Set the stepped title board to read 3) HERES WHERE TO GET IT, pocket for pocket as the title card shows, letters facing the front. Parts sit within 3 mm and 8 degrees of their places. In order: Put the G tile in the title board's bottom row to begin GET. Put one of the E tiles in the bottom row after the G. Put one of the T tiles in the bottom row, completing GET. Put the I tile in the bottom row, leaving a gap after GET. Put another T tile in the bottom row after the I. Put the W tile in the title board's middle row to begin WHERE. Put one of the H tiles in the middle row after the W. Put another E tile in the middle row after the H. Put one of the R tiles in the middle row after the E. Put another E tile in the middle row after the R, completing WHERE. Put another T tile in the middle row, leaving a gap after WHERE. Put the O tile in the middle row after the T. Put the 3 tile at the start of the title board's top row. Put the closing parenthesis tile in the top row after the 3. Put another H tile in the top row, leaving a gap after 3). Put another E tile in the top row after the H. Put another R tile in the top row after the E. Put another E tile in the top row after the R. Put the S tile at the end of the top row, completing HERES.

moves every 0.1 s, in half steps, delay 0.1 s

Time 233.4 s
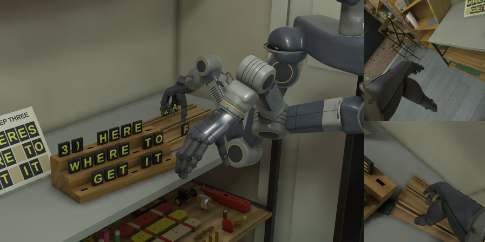C521 R498681740494600505423492564057t514501625i520595627m505552605r490540566l479539559e554691684 L515646561500600500591500541096t515512623i521394624m504394625r487393622l472396602e563641624

Rm501499488
Rm500499494
Ri499500500m500499497
R502498498t499506501i499494501
R496492488496498502500t499514501i499484502
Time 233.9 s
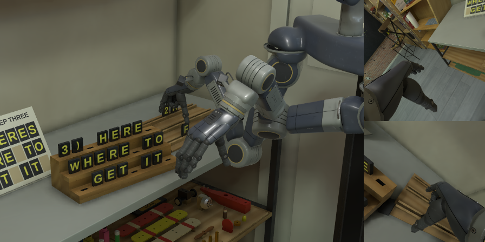C521 R498681740494600505423492564071t515488623i516606624m506544575r490540566l479539559e554691684 L515646561500600500591500541096t515512623i521394624m504394625r487393622l472396602e563641624

R491484475491496505500t500515501i500487501
R482486458485496508500t500512500i500489500
R472496443481496511500t500503500i500496500m500500499
R472524443477494511500t500502500
R478554452475492511500t500501500i500499500
